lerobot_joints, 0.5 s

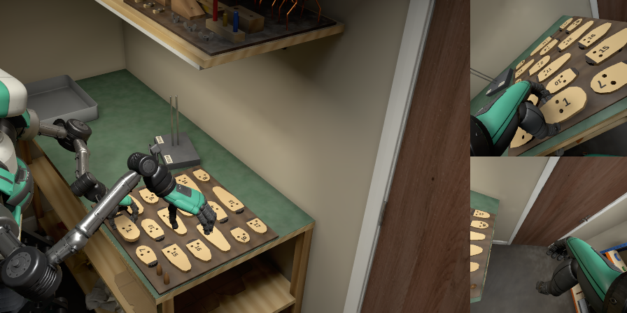R joints 92 70 -60 101 -110 89 -141, 524 -361 348, 1 0 -100, 98 -21 1, 61, tips 15 9 124, 21 85 126, 4 85 125, -12 86 122, -28 88 109. L joints 57 30 -84 124 19 -108 103, 375 36 49, 2 0 -100, -94 -35 -2, 48, tips 15 -12 124, 24 -77 125, 7 -74 125, -10 -40 62, -21 -39 56. Torso joints 297. Base. Camera 329 -1376 1248, 24 80 -56, 96 -27 3
{"right_j1.pos": 91.8, "right_j2.pos": 69.6, "right_j3.pos": -59.7, "right_j4.pos": 101.3, "right_j5.pos": -110.3, "right_j6.pos": 89.2, "right_j7.pos": -141.1, "right_grip.pos": 64, "right_thumb_x.pos": 15.1, "right_thumb_y.pos": 8.5, "right_thumb_z.pos": 124.4, "right_index_x.pos": 20.9, "right_index_y.pos": 84.7, "right_index_z.pos": 125.8, "right_middle_x.pos": 4.1, "right_middle_y.pos": 85.1, "right_middle_z.pos": 125.4, "right_ring_x.pos": -12.4, "right_ring_y.pos": 86.3, "right_ring_z.pos": 121.7, "right_little_x.pos": -27.5, "right_little_y.pos": 87.9, "right_little_z.pos": 109.1, "left_j1.pos": 57.5, "left_j2.pos": 30.1, "left_j3.pos": -84.3, "left_j4.pos": 124.5, "left_j5.pos": 18.8, "left_j6.pos": -107.8, "left_j7.pos": 103.0, "left_grip.pos": 50, "left_thumb_x.pos": 15.1, "left_thumb_y.pos": -12.3, "left_thumb_z.pos": 124.4, "left_index_x.pos": 23.7, "left_index_y.pos": -76.7, "left_index_z.pos": 125.4, "left_middle_x.pos": 6.6, "left_middle_y.pos": -74.1, "left_middle_z.pos": 125.2, "left_ring_x.pos": -9.9, "left_ring_y.pos": -39.9, "left_ring_z.pos": 62.2, "left_little_x.pos": -20.9, "left_little_y.pos": -39.4, "left_little_z.pos": 56.4, "t1.pos": 297.3, "forward.pos": 0.0, "left.pos": 0.0, "turn_left.pos": 0.0}

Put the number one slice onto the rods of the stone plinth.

{"right_j1.pos": 91.8, "right_j2.pos": 69.6, "right_j3.pos": -59.7, "right_j4.pos": 101.3, "right_j5.pos": -110.3, "right_j6.pos": 89.2, "right_j7.pos": -141.1, "right_grip.pos": 65, "right_thumb_x.pos": 14.7, "right_thumb_y.pos": 7.8, "right_thumb_z.pos": 124.2, "right_index_x.pos": 20.9, "right_index_y.pos": 84.9, "right_index_z.pos": 125.8, "right_middle_x.pos": 4.1, "right_middle_y.pos": 85.3, "right_middle_z.pos": 125.4, "right_ring_x.pos": -12.4, "right_ring_y.pos": 86.1, "right_ring_z.pos": 121.7, "right_little_x.pos": -27.6, "right_little_y.pos": 88.2, "right_little_z.pos": 109.4, "left_j1.pos": 58.3, "left_j2.pos": 29.8, "left_j3.pos": -82.5, "left_j4.pos": 125.9, "left_j5.pos": 20.4, "left_j6.pos": -109.9, "left_j7.pos": 102.1, "left_grip.pos": 35, "left_thumb_x.pos": 16.1, "left_thumb_y.pos": -30.3, "left_thumb_z.pos": 122.0, "left_index_x.pos": 22.8, "left_index_y.pos": -66.1, "left_index_z.pos": 123.5, "left_middle_x.pos": 6.4, "left_middle_y.pos": -64.6, "left_middle_z.pos": 122.5, "left_ring_x.pos": -9.7, "left_ring_y.pos": -41.0, "left_ring_z.pos": 57.0, "left_little_x.pos": -21.2, "left_little_y.pos": -40.9, "left_little_z.pos": 51.8, "t1.pos": 297.3, "forward.pos": -0.1, "left.pos": 0.0, "turn_left.pos": 0.0}
